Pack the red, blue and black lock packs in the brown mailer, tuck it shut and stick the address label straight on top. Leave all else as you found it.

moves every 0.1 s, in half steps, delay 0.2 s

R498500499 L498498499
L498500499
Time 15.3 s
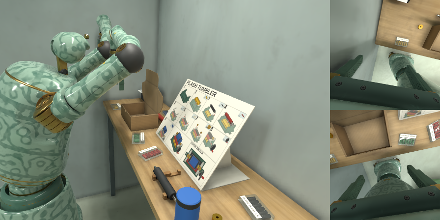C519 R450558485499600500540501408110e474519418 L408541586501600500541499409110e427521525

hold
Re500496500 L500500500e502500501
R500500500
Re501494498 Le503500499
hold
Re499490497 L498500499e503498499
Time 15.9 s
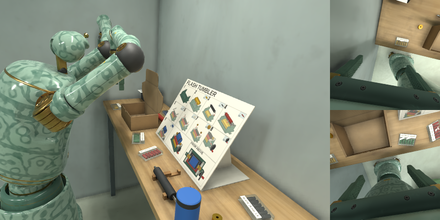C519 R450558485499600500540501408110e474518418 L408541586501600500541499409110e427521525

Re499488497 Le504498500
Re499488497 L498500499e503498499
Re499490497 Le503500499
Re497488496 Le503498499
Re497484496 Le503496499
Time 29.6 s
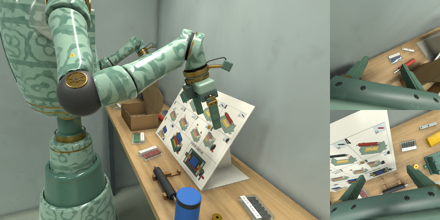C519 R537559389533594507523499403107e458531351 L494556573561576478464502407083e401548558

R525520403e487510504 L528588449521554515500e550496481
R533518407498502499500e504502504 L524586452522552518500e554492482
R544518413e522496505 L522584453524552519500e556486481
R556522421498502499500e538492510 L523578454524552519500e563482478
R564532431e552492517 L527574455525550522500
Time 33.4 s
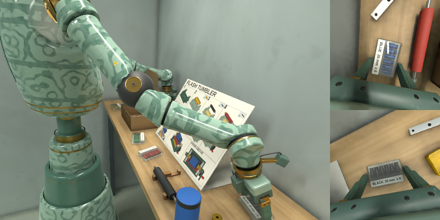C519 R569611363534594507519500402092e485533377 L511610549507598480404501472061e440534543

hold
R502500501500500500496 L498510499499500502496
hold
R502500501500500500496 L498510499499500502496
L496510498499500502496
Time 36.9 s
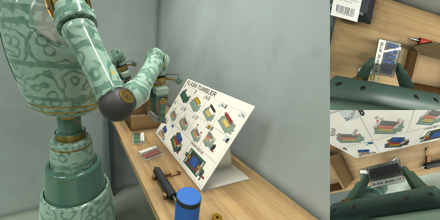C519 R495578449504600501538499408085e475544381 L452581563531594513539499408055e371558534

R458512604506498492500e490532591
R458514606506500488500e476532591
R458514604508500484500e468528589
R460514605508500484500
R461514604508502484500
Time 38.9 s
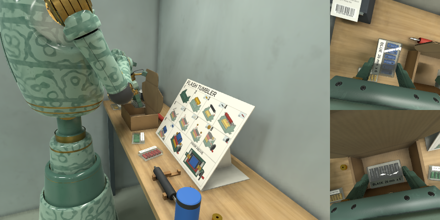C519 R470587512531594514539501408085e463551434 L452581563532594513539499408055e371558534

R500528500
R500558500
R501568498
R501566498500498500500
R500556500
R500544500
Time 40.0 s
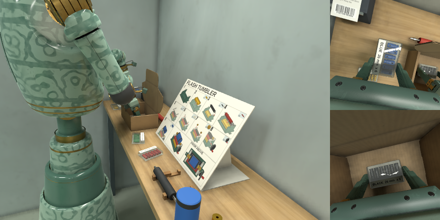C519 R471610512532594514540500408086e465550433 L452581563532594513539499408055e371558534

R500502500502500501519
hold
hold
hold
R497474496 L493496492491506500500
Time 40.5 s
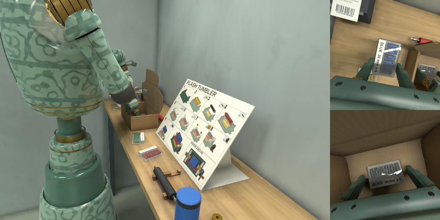C519 R471610512531594514540500408105e465550433 L452581563532594513539499408055e371558534

R496432496 L480490478477516502500
R488406494e493504496 L470488462469518509500
R478402491e483506503 L465490453470516520500e496484552
R479416476498498499497e475512492 L479498436478508525500e501484556
R484440452498496499500e478518469 L500514411486498520500e513498513
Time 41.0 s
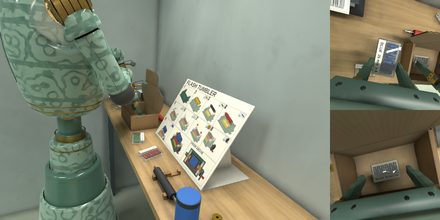C519 R469595511531594515540501408105e463551431 L447580557528596494530485406055e370556540

R501466427500494500496e494518441 L525516394495492509500e530516463
R521486410500490500497e516512414 L548506387503490499500e544524435
R534498401498488499496e533500400 L559508388508490497500e553522426
R539504401498488499496e538488394 L558522395513492502500
R541510402497490501496e538478389 L551524403520494501500
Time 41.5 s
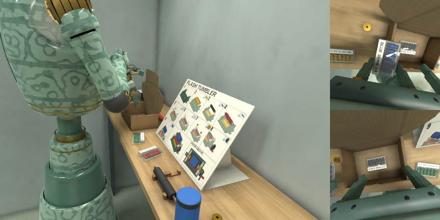C519 R468584496530594517545501411099e463555419 L452582535518598487535482408055e376558535

R541512402497492501500e537468387 L544514408529496497500
R540514404498492499496 L530504432525498495500
R538518403500490500500 L514500469
R535520404500490500496
R534520405498492499500 L499500502500500500500
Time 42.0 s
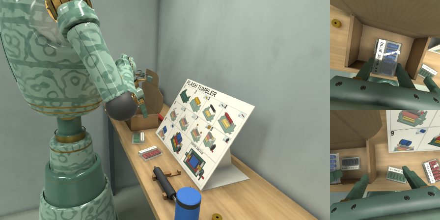C519 R480586469528594519553501415087e473547388 L465586510519598508540499408055e389561519

R530522405498494499500
R525524403500494500500
R517522399500492500500
R508520399499492502500
R501514422499494502500
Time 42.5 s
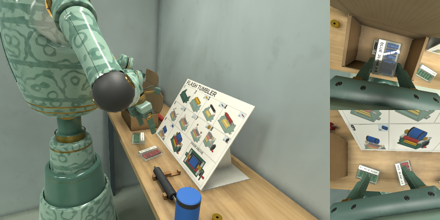C519 R489593439527594521560500420083e473524354 L465587509519598508540500409055e389561518

R500506464
hold
R499500502
hold
R501512503500500500496 L501516503e501500525
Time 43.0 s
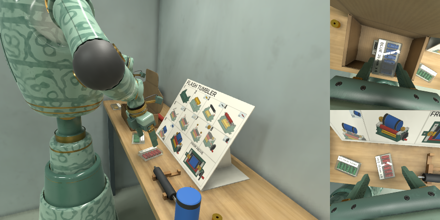C519 R490596426526594522563500423083e471515347 L465587509519598509540500409055e389561518

R508536506500502500500 L505546507500502500500
R511550510500502500496 L510564512
R510550507500502500500 L510564512498502499500
R508544506500502500496e503522517 L507554508
R506538505 L503542504
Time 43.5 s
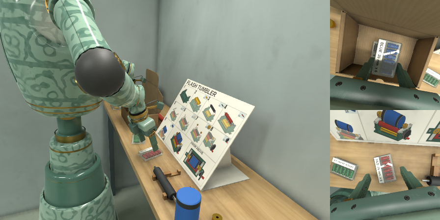C519 R492604427526594521563500422076e471522351 L467597511519598508540500408055e389560528

R506526505500500500496 L501528503
hold
R500500500501500498496
hold
hold
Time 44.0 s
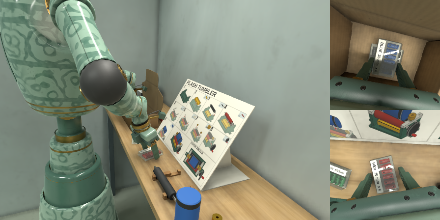C519 R493611429526594521562500422064e471525353 L468605512519598508539500408055e389559532

L500500500
hold
R500500500500500500496 L500500500500500500519
hold
R500500500500500500496
hold
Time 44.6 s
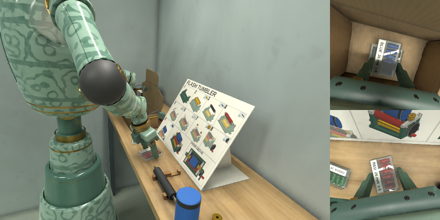C519 R493611428527594521562500421060e471525353 L468605512519598508539500408074e389559532

R500498500500500500496
hold
R495482497 L498476499
R488450492 L495436497
R481434502 L486410493e498506459
R478440525500502500500 L475408487
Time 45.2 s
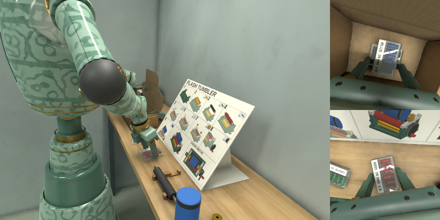C519 R493608428526594521562500421055e471522351 L468601511519598508539499408074e389560529

R477452555500504500500 L466426505502500501496
R474462583500506500500 L460456538501500503500
R471468597500506500500 L462480571499500502496
R474468601500508500500e509578592 L467494593499500502500e469496545
R474468601500508500500 L470500599501498503496e470494559
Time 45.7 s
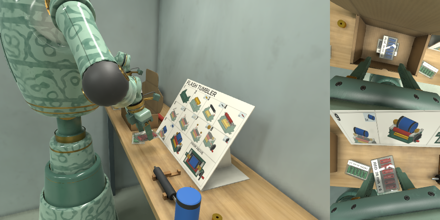C519 R486594441527594521559501419055e472532361 L459583515519598507539499408066e383561521

R475472599500508500500 L472502600501498503500e472490560
R475472599500510500500 L472500600499500502496e469486561
R476472600500510500500 L471500602499500502500
R477476603501510498500 L471500602501498503496
R477480603501510498500 L471502602501498503500
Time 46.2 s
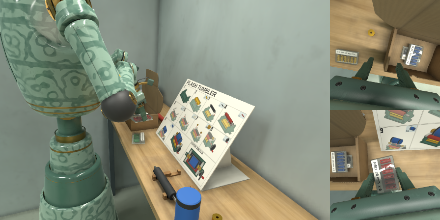C519 R478586470528594518552501415055e471550392 L451582543518598507539499408058e374557538

R479488604500510500500e474516619 L478500579499500502496
R478498605500510500500e479502613 L489498535500500500500
R479510604503510499500e484492604
R479524599503510499500e489482593
R485524575502508501500e494482569 L500500500
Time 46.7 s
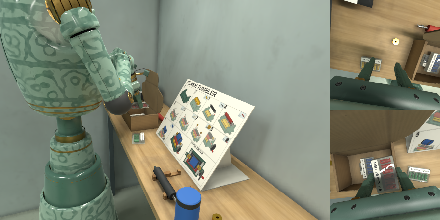C519 R472583499530594514543500410055e463553425 L446582561516598506539499408050e369554546

R493512537
hold
R500500496
hold
hold
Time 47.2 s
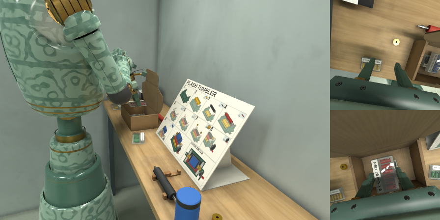C519 R469587512531594514539501408055e462551434 L446582561516598507539500408050e369554546

R501528498
R504552497
R505556498
R504550500
R504540500
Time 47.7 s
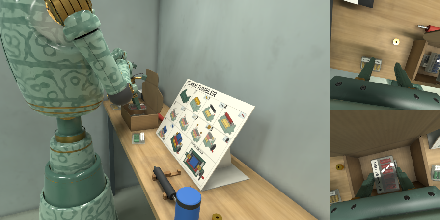C519 R470594511531594513539500408055e464551432 L446582561516598507539500408050e369554546

R502528501e509496500
R500514500
hold
R500500500
hold
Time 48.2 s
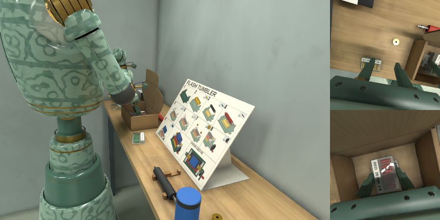C519 R471602511531594514539501408055e465550432 L446582561516598507539500408050e369554546

R500500500500500500519
hold
hold
hold
R498494499
R495468497
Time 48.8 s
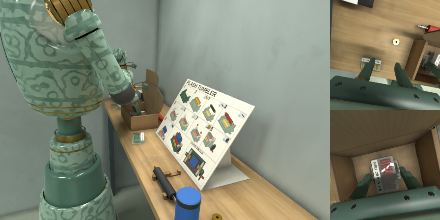C519 R471603511531594514539501408074e465550432 L446582561516598507539500408050e369554546

R493442492500500500496
R495432479
R500432464500500500496e491510478
R508440444e492512462
R515452434498502499496e489514454
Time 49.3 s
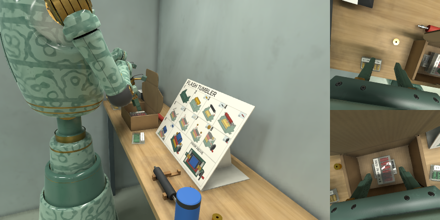C519 R469588507530594514540501408066e463552429 L446582561516598507539500408050e369554546

R509474455e493510470
R504492484498500499496e496504489
Re498502499
R500500500500500500497
hold
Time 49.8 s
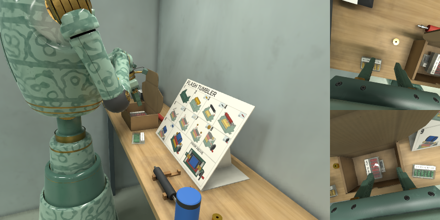C519 R472582498531594514540501408058e462554422 L446582561516598507539500408050e369554546

hold
B499500500
B491499500
B477497499
R495496497 B462494499
